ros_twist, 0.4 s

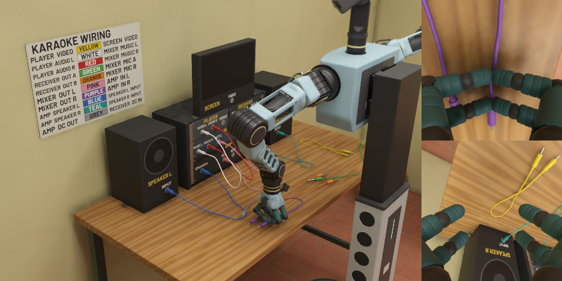R 291 -486 192, 26 15 -95, -50 87 0, 57, tips 19 -37 119, 19 37 119, -19 37 119, -19 -37 119. L 157 298 1, 0 -2 -100, -100 6 -1, 0, tips 19 5 108, 19 -6 108, -19 -7 106, -19 6 107. Base. Camera -711 1559 1015, 61 -67 -41, -74 -67 -1

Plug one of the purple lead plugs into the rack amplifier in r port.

right_twist: {linear: {x: -0.001, y: 0.000, z: 0.001}, angular: {x: 0.00, y: 0.00, z: 0.00}}
right_gripper: {position: 0.057}
right_thumb: {thumb_x: 0.000, thumb_y: 0.000, thumb_z: 0.000}
right_index: {index_x: 0.000, index_y: 0.000, index_z: 0.000}
right_middle: {middle_x: 0.000, middle_y: 0.000, middle_z: 0.000}
right_ring: {ring_x: 0.000, ring_y: 0.000, ring_z: 0.000}
left_twist: {linear: {x: 0.122, y: -0.138, z: 0.126}, angular: {x: 0.01, y: 0.00, z: -0.32}}
left_gripper: {position: 0.000}
left_thumb: {thumb_x: 0.000, thumb_y: 0.007, thumb_z: 0.008}
left_index: {index_x: 0.000, index_y: -0.008, index_z: 0.010}
left_middle: {middle_x: 0.000, middle_y: -0.008, middle_z: 0.009}
left_ring: {ring_x: 0.000, ring_y: 0.007, ring_z: 0.008}
cmd_vel: {linear: {x: 0.000, y: 0.000}, angular: {z: 0.000}}
